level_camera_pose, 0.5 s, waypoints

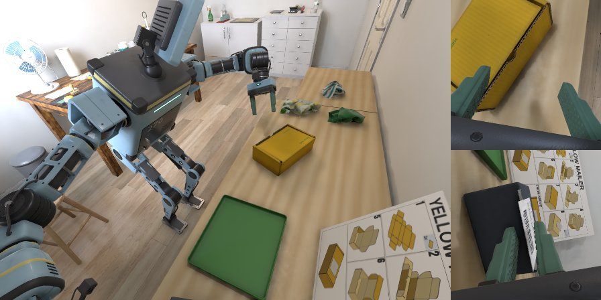R -200 519 69, 99 7 10, 7 -100 1, 19. L 129 446 751, 4 78 -62, -83 37 41, 76. Base. Camera 594, -5 66 75, 100 7 0
R450630267599507510507400501019 L532612438504578438417537541076 B500500500

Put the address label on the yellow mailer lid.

R450630267599507510507400501013
